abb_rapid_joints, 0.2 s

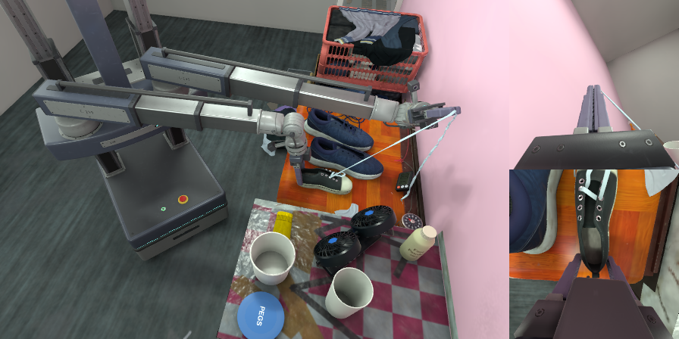R joints -49 177 155 -1 -78 5, 571 415 33, 16 14 -98, 69 -72 0, 48. L joints 40 212 211 136 -80 65, 818 603 432, 58 -41 70, -41 -89 -18, 1. Torso joints 356. Camera 1034 -57 912, -52 31 -80, 53 85 -1
T_ROB_R: MoveAbsJ [-48.7,177.1,155.4,-1.3,-77.7,5.0], vmax, fine, tool0;
T_ROB_R: g_MoveTo 48.0;
T_ROB_L: MoveAbsJ [40.1,211.9,211.1,135.6,-79.8,64.6], vmax, fine, tool0;
T_ROB_L: g_MoveTo 0.6;
Set_torso [356.5];

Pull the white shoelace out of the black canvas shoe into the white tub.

T_ROB_R: MoveAbsJ [-48.6,177.0,155.4,-1.0,-77.8,5.0], vmax, fine, tool0;
T_ROB_R: g_MoveTo 38.8;
T_ROB_L: MoveAbsJ [41.4,210.9,210.1,142.1,-81.1,63.1], vmax, fine, tool0;
T_ROB_L: g_MoveTo 0.4;
